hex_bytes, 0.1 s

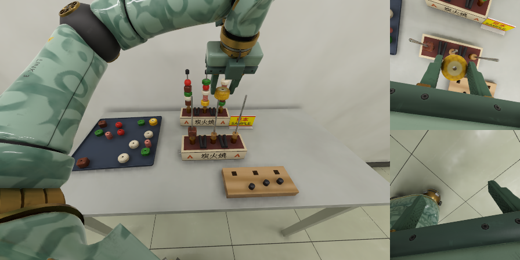R 504 677 -77, 0 100 0, 87 0 -50, 110. L 78 162 355, -3 92 39, 100 1 4, 43. Base. Head 30 42. Camera 1275, 0 67 74, 100 0 0

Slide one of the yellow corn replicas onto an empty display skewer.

80080080080080080000085D80A82D800800800A44800800800800800
